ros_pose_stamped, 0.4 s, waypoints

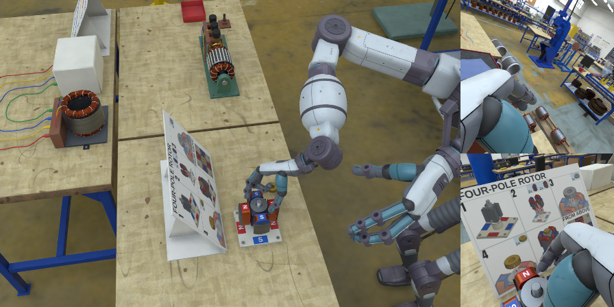R 796 23 150, 40 46 -79, 75 -66 0, 44, tips 22 14 153, 21 102 155, 9 54 93. L 669 324 576, 81 -27 -52, -30 -95 3, 119, tips 21 14 152, 30 -130 154, 6 -130 154. Base. Camera 963 770 1267, -6 -65 -76, -100 10 0
right_pose: {position: {x: 0.7961, y: 0.0229, z: 0.1503}, orientation: {x: -0.863, y: -0.388, z: -0.295, w: 0.134}}
right_gripper: {position: 0.0439}
right_thumb: {thumb_x: 0.0216, thumb_y: 0.0140, thumb_z: 0.1532}
right_index: {index_x: 0.0213, index_y: 0.1025, index_z: 0.1547}
right_middle: {middle_x: 0.0087, middle_y: 0.0541, middle_z: 0.0929}
left_pose: {position: {x: 0.6686, y: 0.3241, z: 0.5759}, orientation: {x: 0.863, y: -0.125, z: 0.482, w: 0.089}}
left_gripper: {position: 0.1190}
left_thumb: {thumb_x: 0.0214, thumb_y: 0.0135, thumb_z: 0.1519}
left_index: {index_x: 0.0299, index_y: -0.1296, index_z: 0.1536}
left_middle: {middle_x: 0.0058, middle_y: -0.1301, middle_z: 0.1545}
base: {forward: 0.0000, left: 0.0000, turn_left: 0.000}

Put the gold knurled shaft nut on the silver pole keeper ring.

right_pose: {position: {x: 0.7886, y: 0.0136, z: 0.1913}, orientation: {x: -0.863, y: -0.388, z: -0.295, w: 0.134}}
right_gripper: {position: 0.0437}
right_thumb: {thumb_x: 0.0215, thumb_y: 0.0141, thumb_z: 0.1532}
right_index: {index_x: 0.0218, index_y: 0.1020, index_z: 0.1547}
right_middle: {middle_x: 0.0087, middle_y: 0.0541, middle_z: 0.0931}
left_pose: {position: {x: 0.6679, y: 0.3238, z: 0.5764}, orientation: {x: 0.863, y: -0.125, z: 0.482, w: 0.089}}
left_thumb: {thumb_x: 0.0213, thumb_y: 0.0135, thumb_z: 0.1519}
base: {forward: -0.0001, left: 0.0001, turn_left: 0.000}
